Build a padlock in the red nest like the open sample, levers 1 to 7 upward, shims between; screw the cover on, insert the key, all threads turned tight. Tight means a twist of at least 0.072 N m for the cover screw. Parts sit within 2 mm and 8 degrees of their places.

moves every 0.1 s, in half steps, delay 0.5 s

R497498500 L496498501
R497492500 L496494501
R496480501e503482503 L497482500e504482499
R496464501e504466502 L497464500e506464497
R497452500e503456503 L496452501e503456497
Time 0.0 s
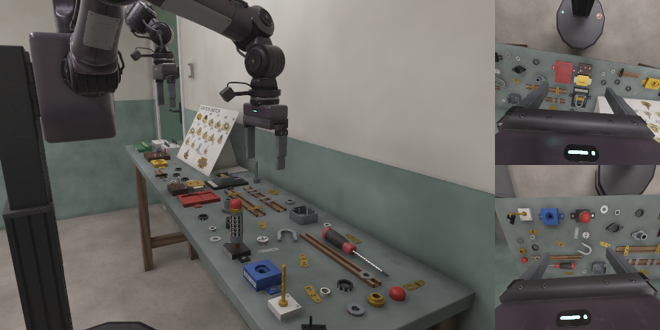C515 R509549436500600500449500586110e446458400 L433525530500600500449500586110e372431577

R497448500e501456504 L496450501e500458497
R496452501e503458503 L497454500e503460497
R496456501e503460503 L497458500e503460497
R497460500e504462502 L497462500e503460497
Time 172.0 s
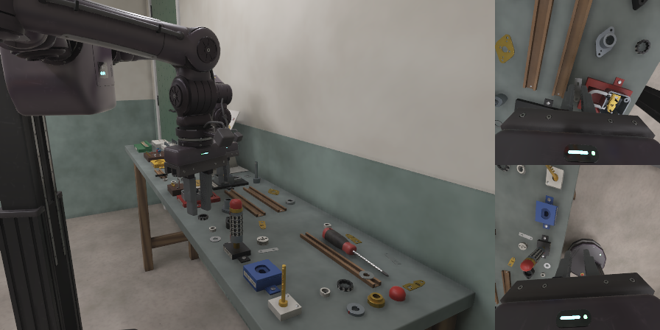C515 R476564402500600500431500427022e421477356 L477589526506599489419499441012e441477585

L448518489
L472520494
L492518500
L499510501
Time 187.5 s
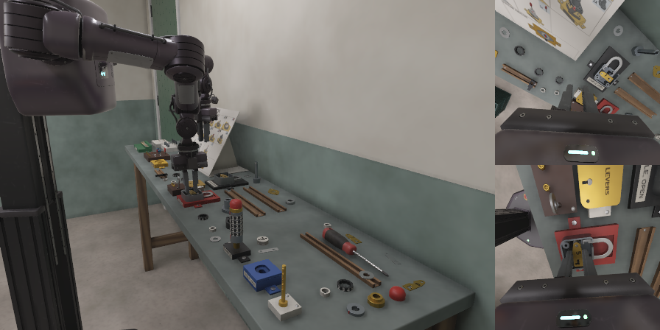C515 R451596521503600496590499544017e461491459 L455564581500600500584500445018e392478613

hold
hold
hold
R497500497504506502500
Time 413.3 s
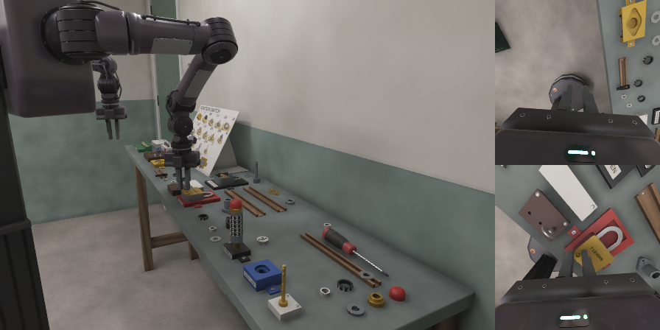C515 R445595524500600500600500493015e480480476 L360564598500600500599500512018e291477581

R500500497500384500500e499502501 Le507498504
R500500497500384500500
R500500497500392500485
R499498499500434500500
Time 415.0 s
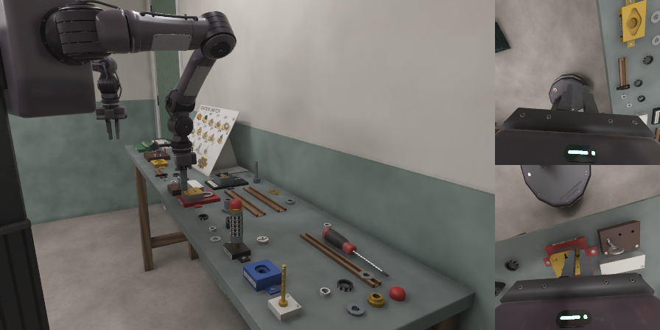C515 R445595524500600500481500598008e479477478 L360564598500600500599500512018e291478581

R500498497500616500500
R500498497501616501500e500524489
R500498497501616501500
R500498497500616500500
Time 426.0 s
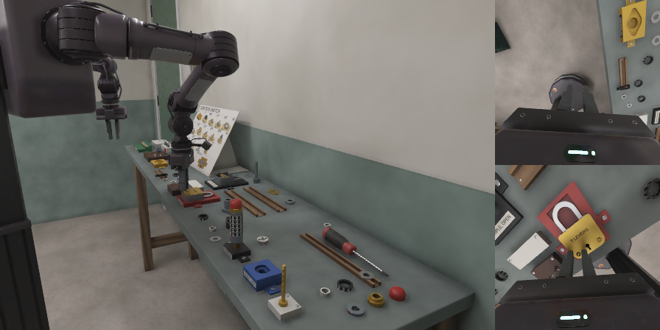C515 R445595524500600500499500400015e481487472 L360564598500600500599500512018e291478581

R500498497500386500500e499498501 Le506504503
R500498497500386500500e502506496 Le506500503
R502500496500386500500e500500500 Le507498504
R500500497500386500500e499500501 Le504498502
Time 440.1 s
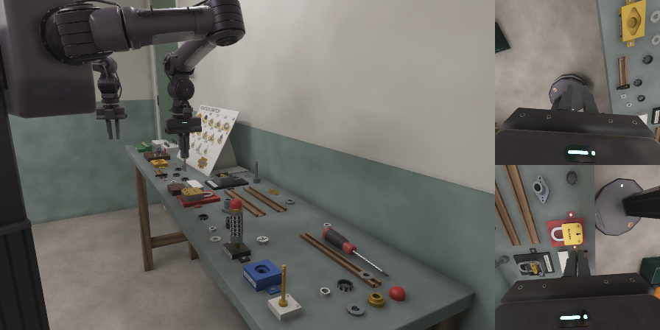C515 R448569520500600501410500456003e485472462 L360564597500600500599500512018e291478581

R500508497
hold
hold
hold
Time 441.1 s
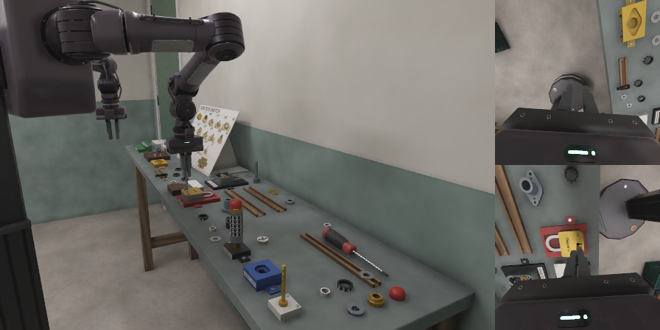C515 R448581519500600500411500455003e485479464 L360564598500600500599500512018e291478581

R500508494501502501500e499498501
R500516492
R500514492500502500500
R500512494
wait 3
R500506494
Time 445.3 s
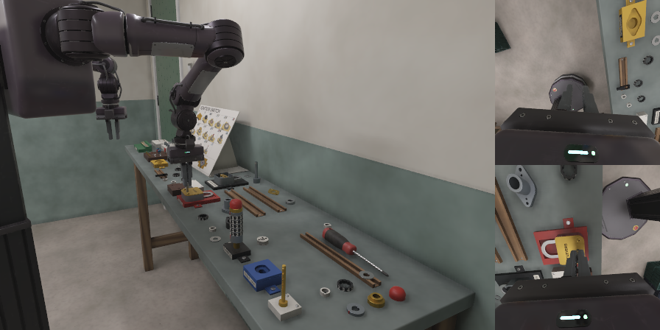C515 R448589518500600500410500456003e485483465 L360564598500600500599500512018e291478581

hold
hold
hold
hold
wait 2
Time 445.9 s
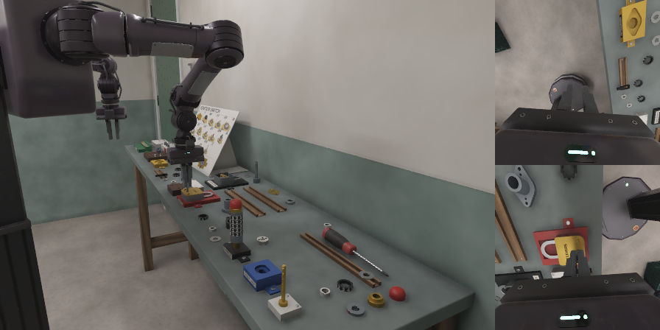C515 R448590518500600500410500456008e485483465 L360564598500600500599500512018e291478581

R500478497500500500516
R500456497
R496434496e503462492 Le506498503
R490422493e502454493
R479432487
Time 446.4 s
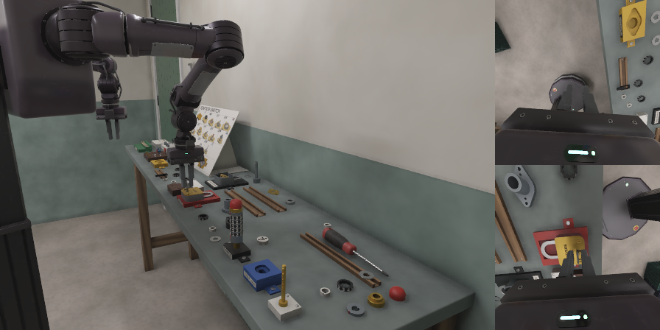C515 R448590518500600500410500456014e485483465 L360564598500600500599500512018e291478581

R469450482
R474468484
R483482488
R493492493
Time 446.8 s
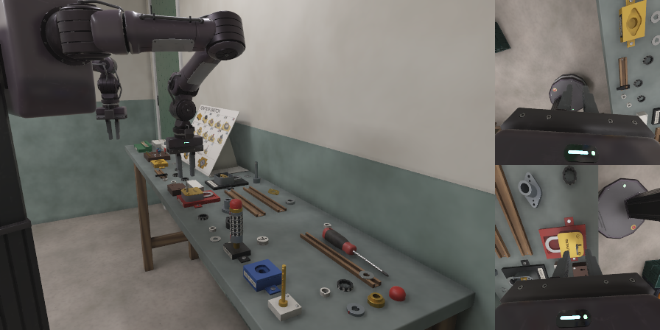C515 R448577518500600500410500456030e485475463 L360564598500600500599500512018e291477581

R499498496
hold
hold
hold
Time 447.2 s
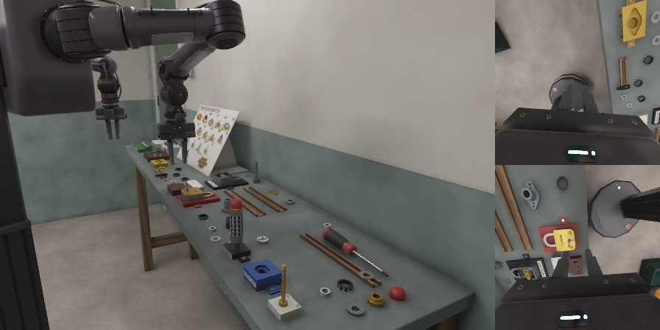C515 R442569515500600500410500456030e485472462 L360564598500600500599500512018e291477581

hold
hold
hold
hold
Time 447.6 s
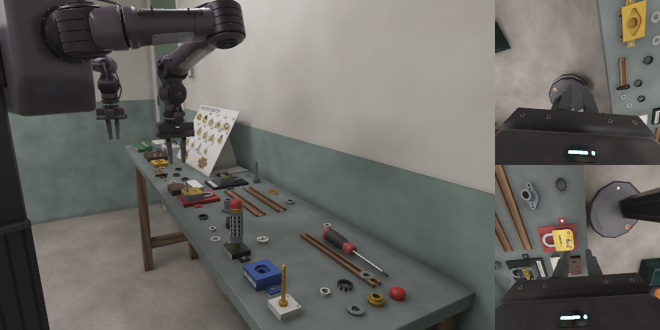C515 R442569515500600500410500456030e485472462 L360564598500600500599500512018e291477581

hold
hold
hold
hold
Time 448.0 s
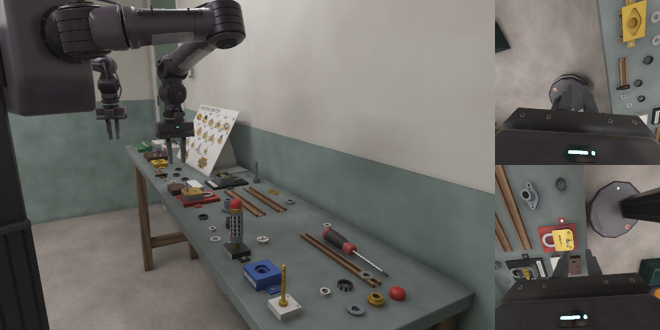C515 R442569515500600500410500456030e485472462 L360564598500600500599500512018e291477581

done
